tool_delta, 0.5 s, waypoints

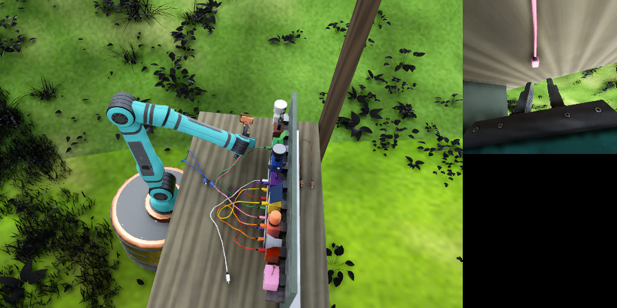R 112 1315 1191, 25 62 74, -95 0 32, 28. Base. Camera 2198, 1 77 64, 100 -2 0

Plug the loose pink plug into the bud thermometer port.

R539501527520500515500 B500500500
